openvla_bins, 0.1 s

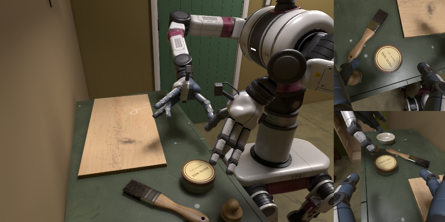R 69 12 710, 3 76 -65, -100 -4 -9, 112, tips 0 -66 145, 23 101 131, 0 63 147, -23 103 129. L 114 73 578, -57 70 43, 4 -50 87, 105, tips 0 62 145, 23 -101 131, 0 -60 146, -23 -101 131. Camera 483, -2 -88 -47

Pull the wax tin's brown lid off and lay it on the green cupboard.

130 144 119 129 129 126 226 128 128 128 128 128 128 128 128 128 128 128 128 127 133 131 126 129 129 213 128 128 128 128 127 128 128 128 128 128 127 128
